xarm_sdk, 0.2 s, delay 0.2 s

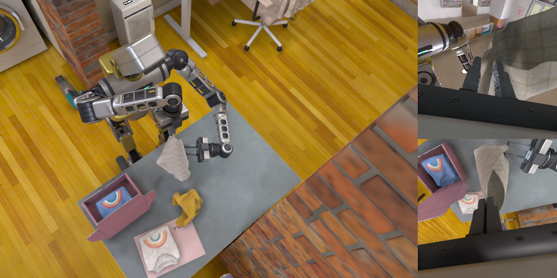R 405 -24 437, 13 -12 -98, 6 99 -11, 2. L 394 35 170, -49 -85 20, 87 -49 0, 21. Base. Camera 874 -293 1546, -30 30 -90, 57 82 8
right.set_servo_cartesian([404.5, -23.8, 437.5, -173.5, 7.8, 177.2])
right.set_gripper_position(14)
left.set_servo_cartesian([394.1, 34.7, 170.4, -0.3, 78.7, -120.0])
left.set_gripper_position(164)
base.move(0.0, 0.0, 0.0)

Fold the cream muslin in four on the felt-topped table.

right.set_servo_cartesian([404.5, -23.8, 437.5, -173.5, 7.8, 177.3])
right.set_gripper_position(2)
left.set_servo_cartesian([389.9, 36.1, 168.4, -0.3, 78.7, -119.9])
left.set_gripper_position(102)
